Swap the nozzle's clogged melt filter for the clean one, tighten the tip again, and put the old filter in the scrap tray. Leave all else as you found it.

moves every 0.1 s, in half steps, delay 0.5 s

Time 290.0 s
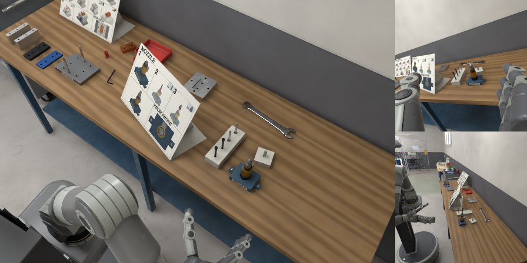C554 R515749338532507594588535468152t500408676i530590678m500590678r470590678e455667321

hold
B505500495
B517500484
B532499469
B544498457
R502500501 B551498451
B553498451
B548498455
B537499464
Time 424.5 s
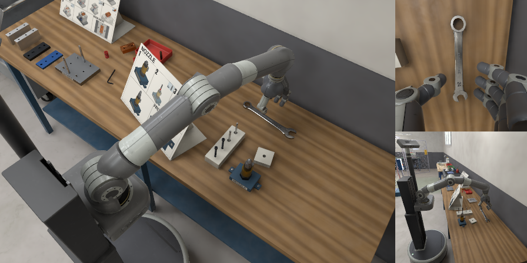C554 R579786490509599507571489569064t500456676i530543679m500543679r470543678e502699422

R451434463517500477500
R454438468517500479500
R467456474512500484500
R479472483506500491500
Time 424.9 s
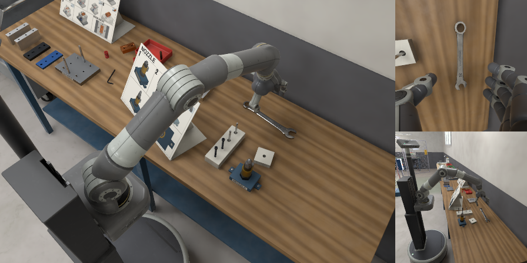C554 R571770484523596518568471567098t500439676i530560678m500560679r470560678e489675408

R491488494503500497500
hold
R500500500
hold
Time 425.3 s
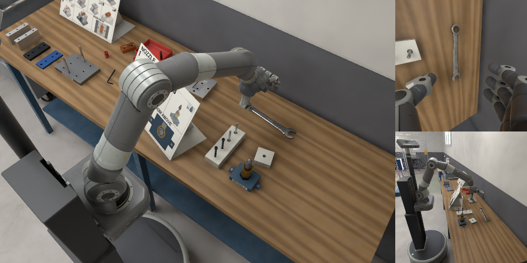C554 R561756476540587530561450562099t500438676i530561678m500560678r470560678e469658395

hold
hold
hold
hold
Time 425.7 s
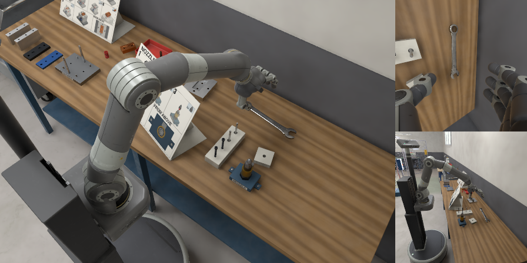C554 R559754475542585532560447560099t500438676i530561678m500560678r470560678e463655392

hold
hold
hold
hold
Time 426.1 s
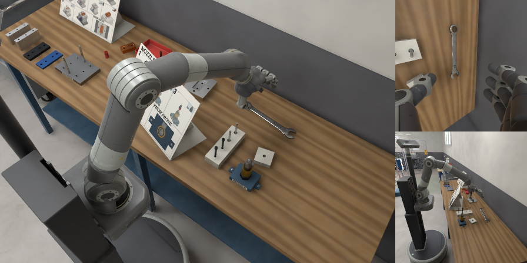C554 R559754475542585532560447561099t500438676i530561678m500560678r470560678e463655392

hold
hold
hold
hold
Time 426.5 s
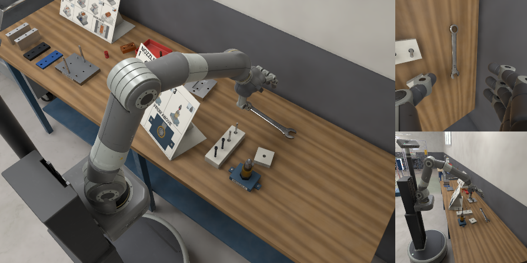C554 R559754475542585532560447561099t500438676i530561678m500560678r470560678e463655392

done
